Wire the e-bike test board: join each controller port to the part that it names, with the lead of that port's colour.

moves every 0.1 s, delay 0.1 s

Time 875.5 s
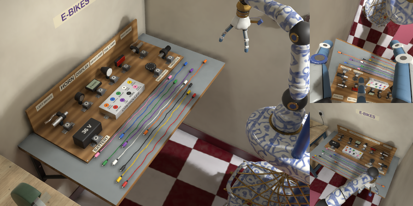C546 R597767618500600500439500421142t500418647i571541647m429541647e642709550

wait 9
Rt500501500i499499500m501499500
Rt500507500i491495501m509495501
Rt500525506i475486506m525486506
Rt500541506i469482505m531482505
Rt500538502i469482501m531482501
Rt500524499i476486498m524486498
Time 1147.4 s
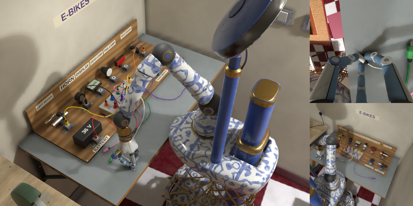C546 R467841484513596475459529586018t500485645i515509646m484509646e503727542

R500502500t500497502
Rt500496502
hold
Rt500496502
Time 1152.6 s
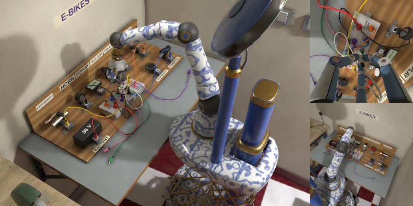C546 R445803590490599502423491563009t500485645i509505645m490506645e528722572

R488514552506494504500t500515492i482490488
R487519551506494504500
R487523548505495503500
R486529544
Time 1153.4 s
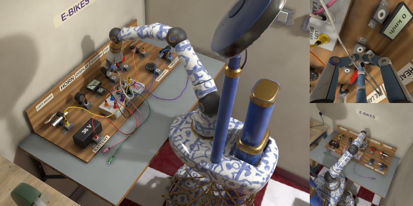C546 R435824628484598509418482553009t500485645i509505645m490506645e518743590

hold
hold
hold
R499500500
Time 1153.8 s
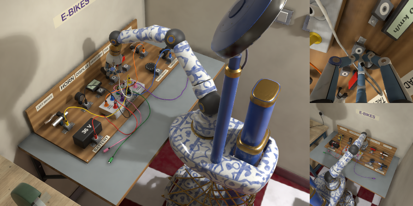C546 R435826628483598510418481553009t500485645i509505645m490506645e518743590

R500501500
R500503500502500503500
R501506499504500506500
R501507499505500507500
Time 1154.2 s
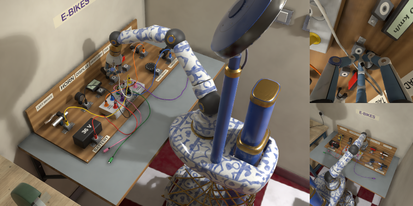C546 R434827628480597512418477553009t500485645i509505645m490506645e519742590

R501507499504500506500
R501506499502500504500
R501505500
R500506500
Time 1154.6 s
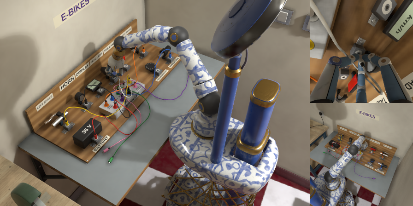C546 R435830628473595516420469552009t500485645i509505645m490506645e521739589

R500506500
R500504500
hold
hold
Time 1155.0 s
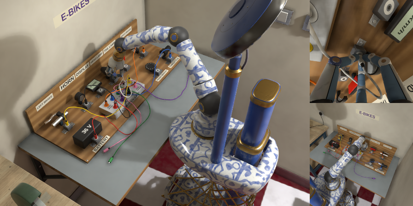C546 R435831628473595516420469552008t500486645i509506645m490506645e521740589

hold
hold
R500507501t500517491i479487485m522487485
R500511501t500521488i474485480m526485480
R500513501t500521487i474485479m527484479
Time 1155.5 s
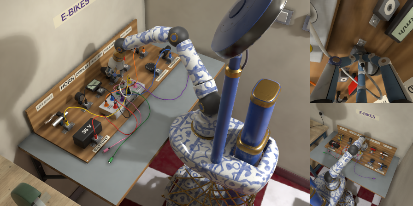C546 R435832628473595516421468552008t500486645i509506645m491507645e521740590

R499515501
R499515501i474484479
hold
hold
R499505501t500518490m526482479
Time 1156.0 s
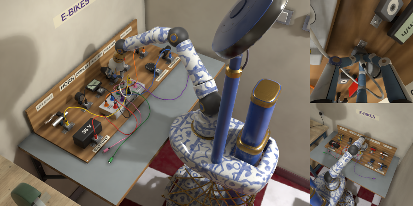C546 R435833628473595517421468552008t500488643i509507645m491508645e521740590

R500500500t500513494i481487486m519486486
R500499500t500503500i495495497m505495497
R501498500t500495502i505502501m495501501
R504486499t500495502i507503502m493502502
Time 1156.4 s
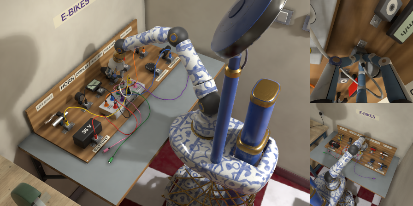C546 R435833628473595516420469552010t500486645i510507645m490507645e521740589

R509472497t500494502i506503501m494502501
R519459497501497499500t500497501i504502501
R527454499502493497500t500499500i501501500m499500500e529476490
R537457502504487494500t500501500
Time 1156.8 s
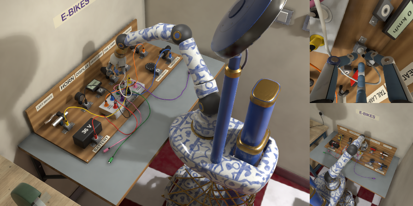C546 R440820627474595517419469549022t500481647i517510647m483509646e529731585

R545464505506480492500i499500500m501500500
R550474507507474490500
R553482508508472489500
R553489509507471488500
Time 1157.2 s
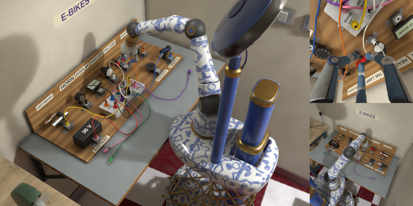C546 R460806629479596519405476518021t500482647i516510647m484509646e544722579

R552493509507470487500
R551497509506470487500e528493492
R550499509505470487500e527495493
R550502509505470487500e524495492
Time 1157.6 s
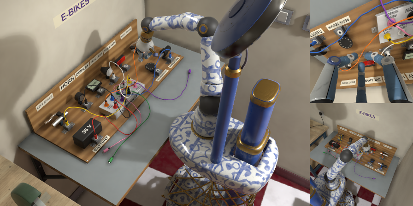C546 R482803632487597521404493473021t500482647i516510647m484509646e557718575

R549504508504471487500e522496491
R549506508503471487500e522497492
R549508509503471487500e522499493
R552511509503470486500e523500494
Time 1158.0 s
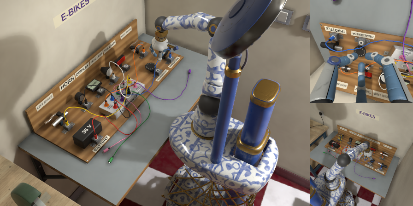C546 R504805636495597523425511435021t500482647i516510647m484509646e567717571

R553515509502471486500
R553519509501473487500
R552523509500475488500
R549529508500482491500
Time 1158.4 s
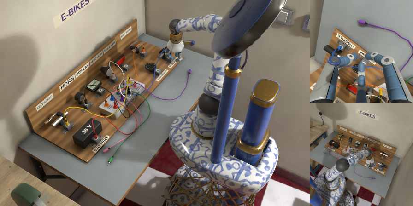C546 R527812640503597525462524411021t500482647i516510647m484509646e577718570

R542535507500489494500
R528533505500494497500
R514527503
R505516501
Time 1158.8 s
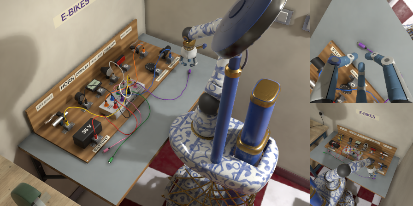C546 R543826643505597525478526406021t500482647i516510647m484509646e583722574

hold
hold
hold
hold
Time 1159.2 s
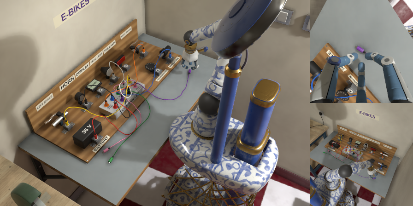C546 R543829643506596526478526406021t500482647i516510647m484509646e583723574

hold
R500507503
R501514505
R501519506
R501520505
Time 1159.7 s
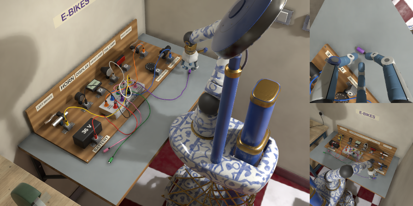C546 R543833644506597526478526406021t500482647i516510647m484509646e583725578

R501518503e502509512
R501514501e502507509
R500510500e500504506
R500508500
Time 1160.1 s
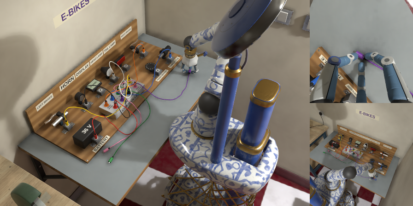C546 R544840645506597526478526406021t500482647i516510647m484509646e583728583

R500505502
R501504504
R502504505
R502505505t500499501
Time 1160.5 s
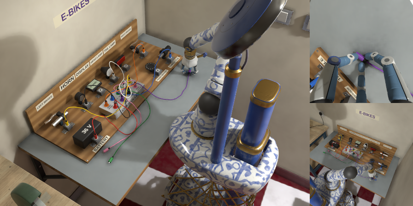C546 R544841647506596526478527406021t500482646i516510647m484509646e583729584

hold
hold
hold
Rt500498501
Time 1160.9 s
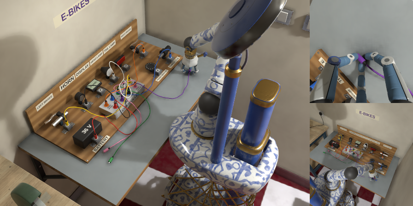C546 R544841648506596526478527406020t500483646i516510647m484509646e583730584

R500502500t500499501i496497500m504497500
hold
Ri496497500m504497500
Ri495497500m502499500
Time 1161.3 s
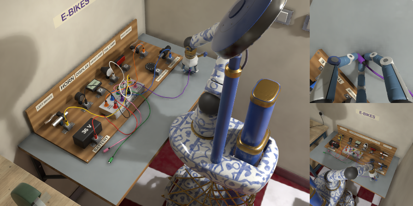C546 R544841648506596526478527406016t500482647i513507647m487508647e583730584

Rt500504499i496498498m505498498
Rt500506498i494497496m507496496
R500501499
R500500499t500506498i494496496m507495496
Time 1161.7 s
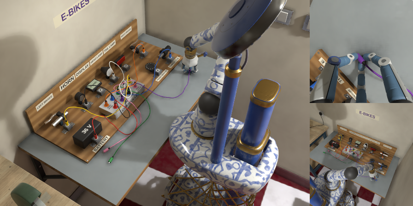C546 R544841648506596526478527406014t500482646i511507646m488507647e583729584

Rt500507497i493496496m508495495
Rt500507497i492495495m509494495
Rt500508496i491495494m510494494
Rt500509496i490494494m511493494
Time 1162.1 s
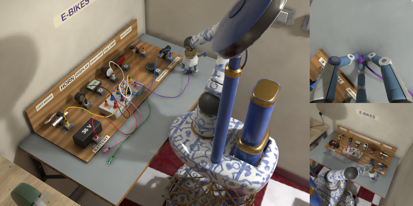C546 R544841648506596526478527406013t500483646i511506646m488507646e583729584

R500499499
R500498499
R500496500
R500496500
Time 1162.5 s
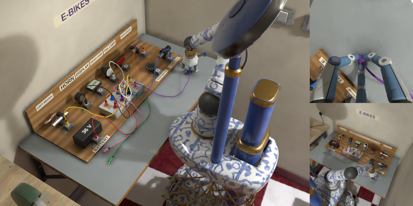C546 R544840647506596526478526406010t500485645i511505645m489506646e583729583

R500496500
Rt500506498i490497495
hold
hold
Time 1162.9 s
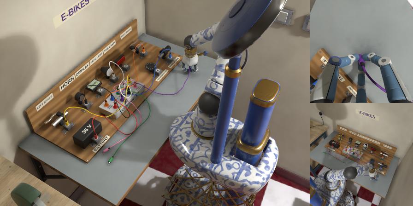C546 R544839648506596526478526406010t500485645i510505645m489506646e583729583

hold
hold
R499486499t500510494i484494491m516490489
R496472497t500513493i482493489m519489487
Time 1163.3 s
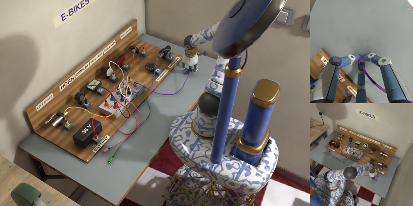C546 R544837648506596526478526406009t500486645i510505645m489506646e583728582

R490460494i482492489e498485480
R483455494500502501500e494485479
R474455494500510504500e488486483
R467459495499518507500i482493489
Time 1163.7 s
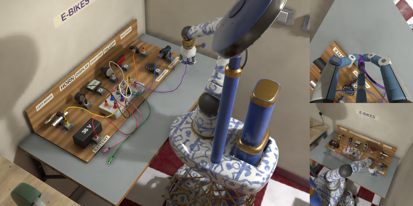C546 R537819645505596526471526408008t500486645i510505645m490506645e580721573

R462465497498523509500
R459471498498526510500
R459478500498527510500
R459483501498526510500
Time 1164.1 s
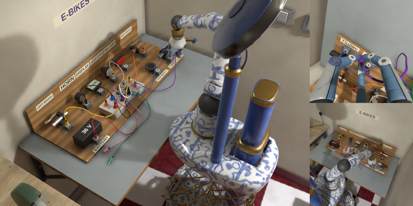C546 R520806644501597522436518425008t500486645i510505645m489506645e571718573

R460488502497526510500
R461491503497527510500
R461494504497527509500
R461496505497526509500
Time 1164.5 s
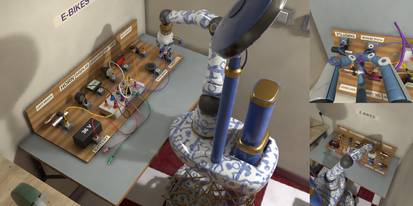C546 R503802645496598519411504456008t500486645i510505645m489506645e562721579

R461498505496527509500
R462500505496527509500t500514493i481490488m520489487
R460502506496526508500e478514517
R459505506495526508500e476517518
